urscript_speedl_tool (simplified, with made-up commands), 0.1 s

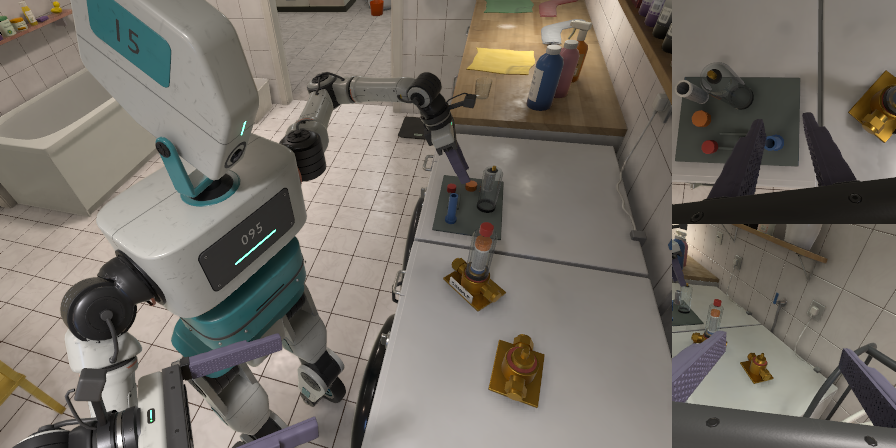R -105 476 224, 91 17 39, 42 -20 -89, 128. L 275 664 861, 44 90 -6, -15 0 -99, 43. Base. Camera 1702, -7 69 72, 100 10 0

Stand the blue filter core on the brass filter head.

right: speedl(in_tool([0.000, 0.000, 0.000, 0.00, 0.00, 0.00]), a=5)
right: rq_move(0)
left: speedl(in_tool([-0.096, -0.078, 0.161, 0.15, 0.02, -0.28]), a=5)
left: rq_move(170)
set_base([0.000, 0.000, 0.00])
